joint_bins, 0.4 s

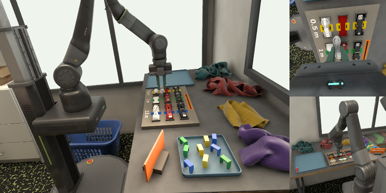R joints -15 36 97 0 46 -76, 506 53 70, 0 0 -100, 100 1 0, 18. Torso joints 422. Base. Camera 510 -841 433, -10 90 -41, 99 6 -11

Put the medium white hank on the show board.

141 121 148 128 114 115 0 128 128 128 128
